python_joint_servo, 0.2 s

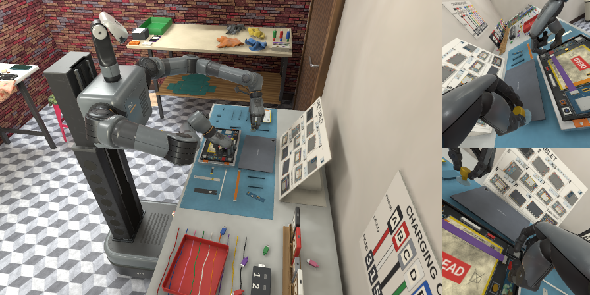R joints 83 32 -102 118 37 -85 124, 472 60 43, 5 -1 -100, 99 -12 5, 4, tips 17 32 108, 25 61 109, 6 44 75, -13 40 67. L joints 43 66 -40 91 105 -66 -48, 591 259 80, -3 -3 -100, -32 95 -2, 14, tips 17 -29 124, 25 -60 125, 6 -59 125, -14 -43 56. Torso joints 620. Base. Camera 603 -931 950, -11 75 -65, 99 14 -1
right.servo_j([1.455, 0.552, -1.782, 2.062, 0.639, -1.475, 2.161])
right.gripper.move(0.004)
right.move_thumb(0.017, 0.032, 0.108)
right.move_index(0.025, 0.061, 0.109)
right.move_middle(0.006, 0.044, 0.075)
right.move_ring(-0.013, 0.040, 0.067)
left.servo_j([0.743, 1.153, -0.701, 1.594, 1.837, -1.158, -0.846])
left.gripper.move(0.014)
left.move_thumb(0.017, -0.029, 0.124)
left.move_index(0.025, -0.060, 0.125)
left.move_middle(0.006, -0.059, 0.125)
left.move_ring(-0.014, -0.043, 0.056)
torso.move(0.620)
base.move(0.000, 0.000, 0.000)

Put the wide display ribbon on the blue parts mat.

right.servo_j([1.444, 0.516, -1.784, 2.037, 0.631, -1.482, 2.171])
right.move_index(0.025, 0.060, 0.109)
right.move_middle(0.006, 0.044, 0.074)
left.servo_j([0.743, 1.154, -0.701, 1.596, 1.837, -1.158, -0.844])
left.gripper.move(0.000)
left.move_thumb(0.022, -0.063, 0.110)
left.move_index(0.023, -0.036, 0.115)
left.move_middle(0.006, -0.045, 0.118)
